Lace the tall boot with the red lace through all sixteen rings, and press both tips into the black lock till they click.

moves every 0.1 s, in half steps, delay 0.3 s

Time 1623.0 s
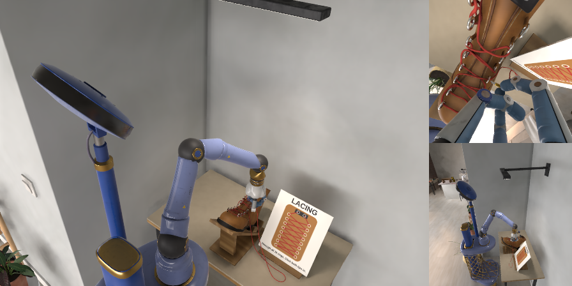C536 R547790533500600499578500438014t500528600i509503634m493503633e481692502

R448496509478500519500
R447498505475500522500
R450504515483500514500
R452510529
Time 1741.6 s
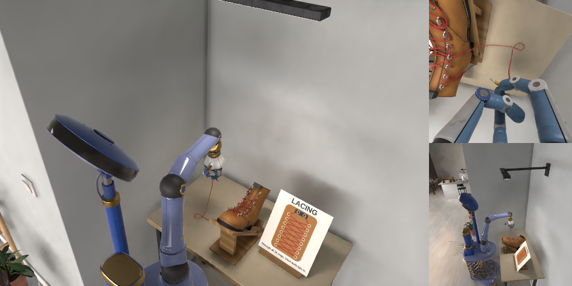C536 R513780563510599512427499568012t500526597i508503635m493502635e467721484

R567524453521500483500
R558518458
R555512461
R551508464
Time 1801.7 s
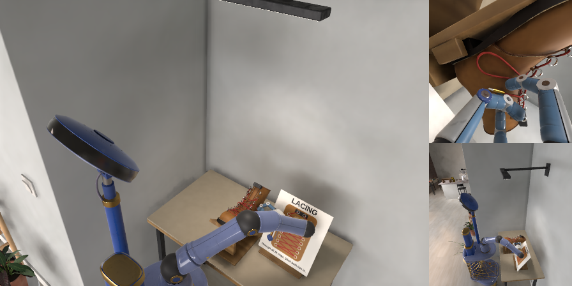C536 R554806538422524558481403516026t500528599i515509633m484509632e535755475

hold
hold
Rt500500501
Rt500500502
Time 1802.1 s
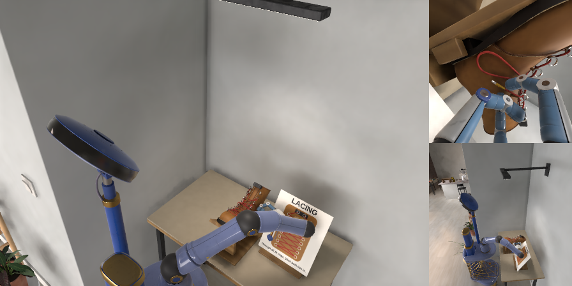C536 R554806538422524558481403516026t500527598i515509633m484509632e535755475

hold
hold
Rt500500498
hold
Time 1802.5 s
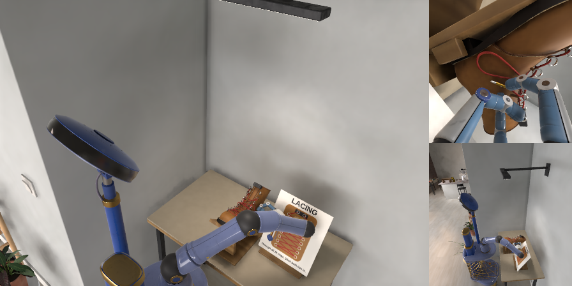C536 R554806538422524558481403516026t500527599i515509633m484509632e535755475

hold
hold
hold
Rt500500501
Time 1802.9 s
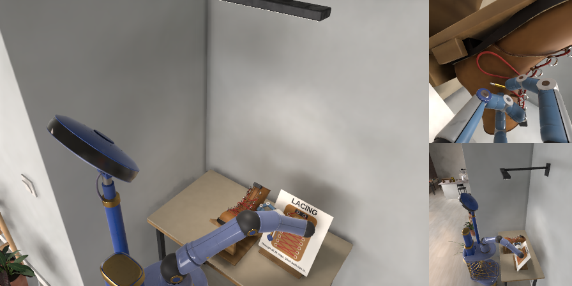C536 R554806538422524558481403516026t500527597i515509633m484509632e535755475

hold
Rt500500502
hold
hold
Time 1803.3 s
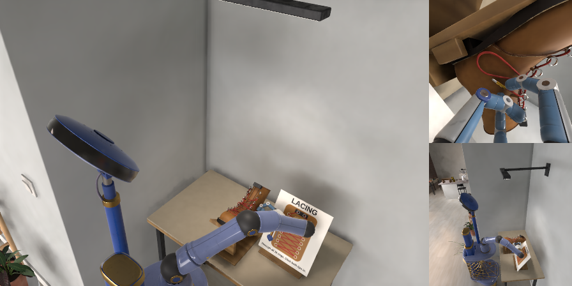C536 R554806538422524558481403516026t500527598i515509633m484509632e535755475

Rt500500498
hold
hold
hold
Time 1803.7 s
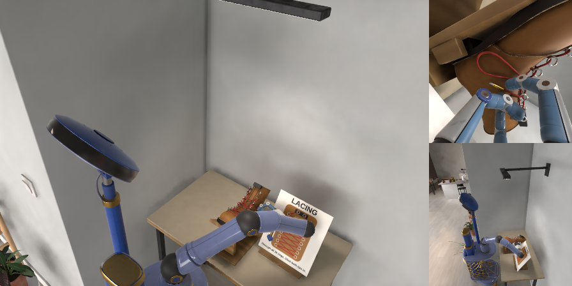C536 R554806538422524558481403516026t500527598i515509633m484509632e535755475

hold
Rt500500501
hold
Rt500500502
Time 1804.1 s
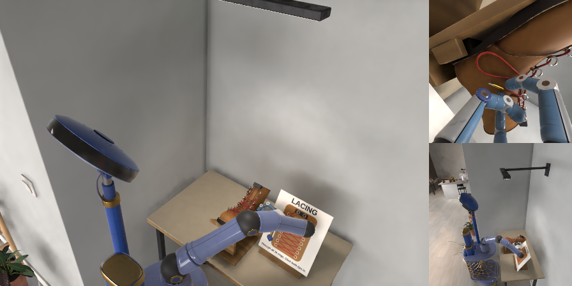C536 R554806538422524558481403516026t500527597i515509633m484509632e535755475

hold
hold
Rt500500498
Rt500499498
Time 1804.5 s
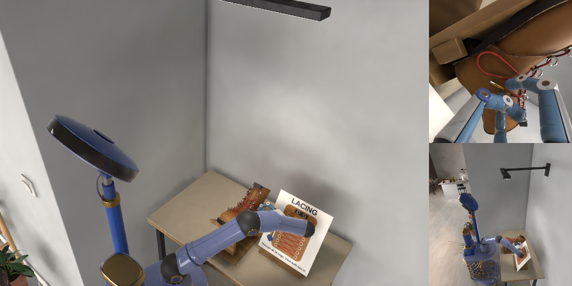C536 R554806538422524558481403516026t500527599i515509633m484509632e535755475

hold
hold
hold
Rt500501500
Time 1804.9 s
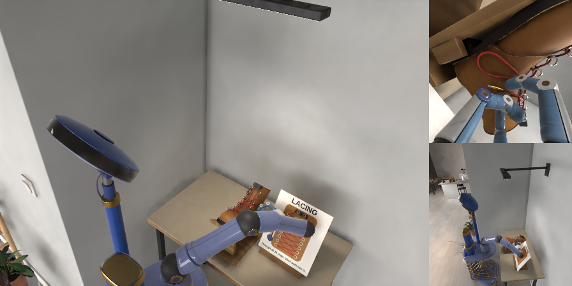C536 R554806538422524558481403516025t500526597i515509633m484509632e535755475

Rt500501501
Rt500501502
Rt500501502
hold
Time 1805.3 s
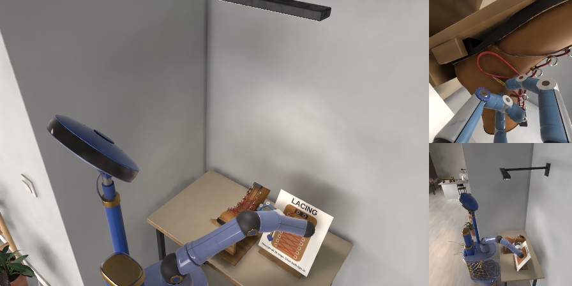C536 R554806538422524558481403516026t500527598i515509633m484509632e535755475

Rt500499498
Rt500499499
Rt500499499
Rt500500499
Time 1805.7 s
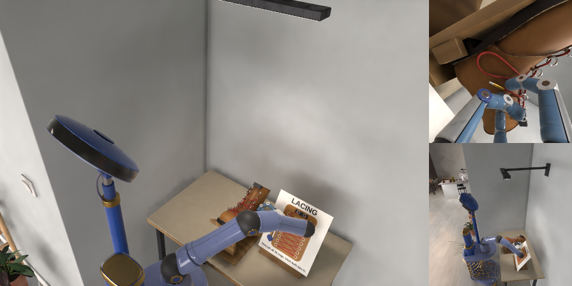C536 R554806538422524558481403516026t500528599i515509633m484509632e535755475

Rt500500499
Rt500501500
Rt500500501
Rt500500502
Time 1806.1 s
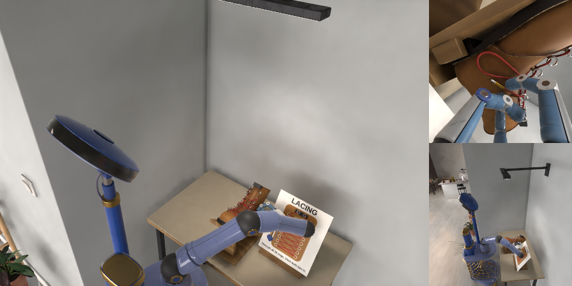C536 R554806538422524558481403516026t500527597i515509633m484509632e535755475

Rt500500502
hold
Rt500500498
Rt500499498
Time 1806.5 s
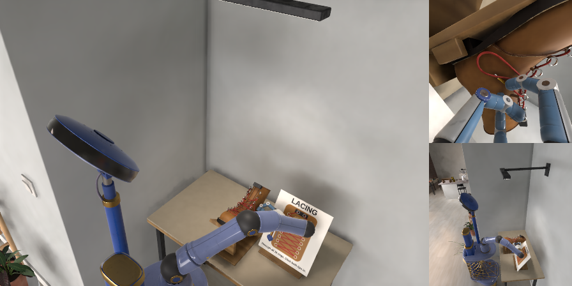C536 R554806538422524558481403516026t500527599i515509633m484509632e535755475

hold
Rt500500499
hold
Rt500501500
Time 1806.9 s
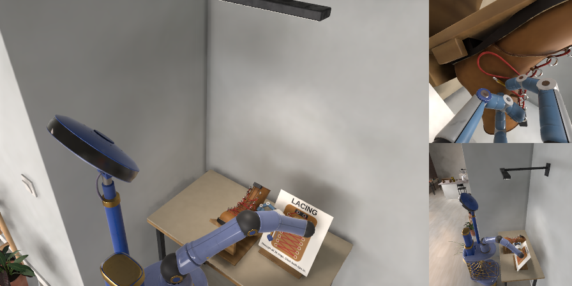C536 R554806538422524558481403516025t500527598i515509633m484509632e535755475

Rt500500501
Rt500500502
Rt500500502
hold
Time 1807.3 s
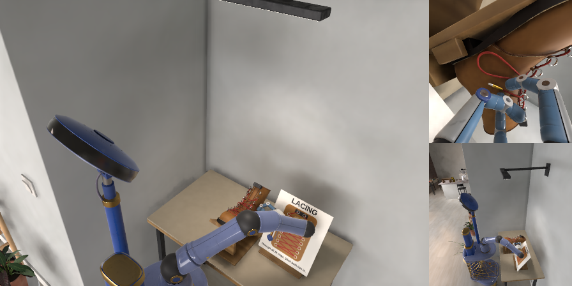C536 R554806538422524558481403516026t500527598i515509633m484509632e535755475

Rt500500498
Rt500499498
hold
hold
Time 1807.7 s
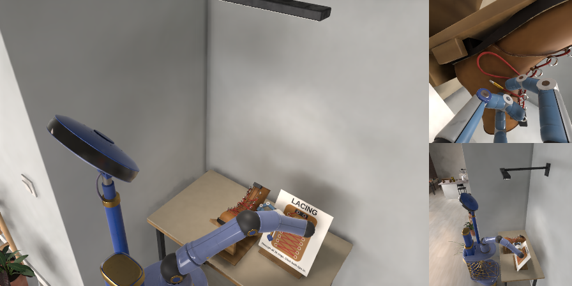C536 R554806538422524558481403516026t500527599i515509633m484509632e535755475

hold
Rt500501500
Rt500501501
hold
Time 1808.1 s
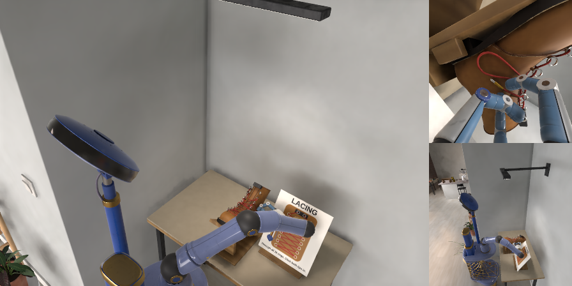C536 R554806538422524558481403516025t500526597i515509633m484509632e535755475

Rt500501502
hold
Rt500500499
Rt500499499
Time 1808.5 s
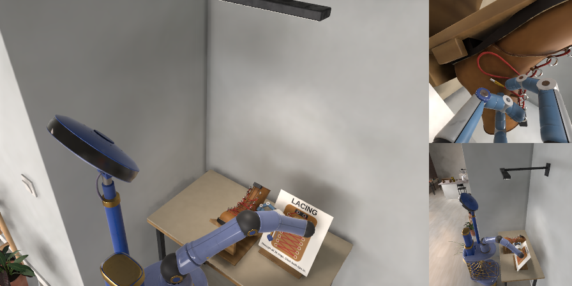C536 R554806538422524558481403516026t500527599i515509633m484509632e535755475

hold
Rt500499499
Rt500500499
hold
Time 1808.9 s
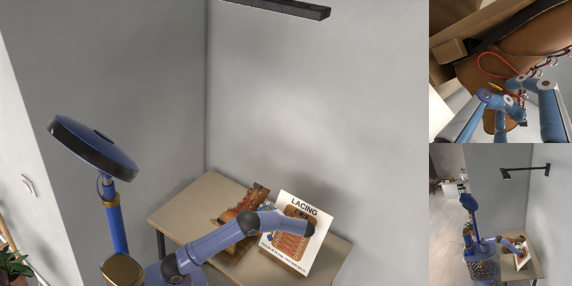C536 R554806538422524558481403516026t500527598i515509633m484509632e535755475

Rt500501501
hold
Rt500501502
hold
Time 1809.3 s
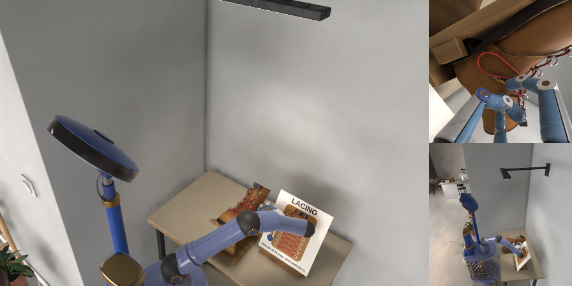C536 R554806538422524558481403516026t500527598i515509633m484509632e535755475

Rt500499499
Rt500499499
hold
Rt500500499
